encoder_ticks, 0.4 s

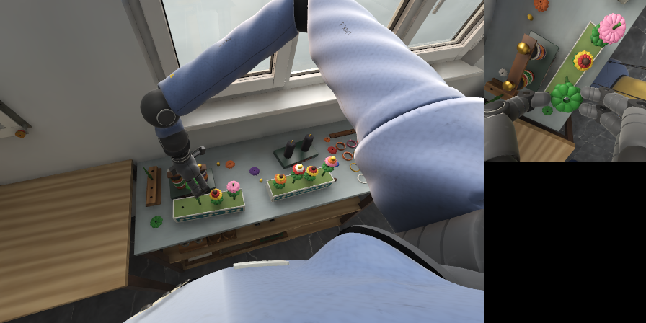R joints 95 12 -112 121 -69 -7 -10, 531 66 976, 0 1 -100, -90 -44 0, 47, tips 0 -35 159, 15 34 160, -15 34 160. Torso joints 850. Base. Head -15 55. Camera 128 -22 1655, 55 -15 -82, -26 -97 0
3128,2186,772,3420,1260,1971,1937,47,0,-35,159,15,34,160,-15,34,160,850,0,0,2048,1877,2674

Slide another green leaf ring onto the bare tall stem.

3115,2138,769,3410,1265,1960,1987,43,0,-33,159,15,33,159,-15,32,159,845,0,0,2048,1878,2673
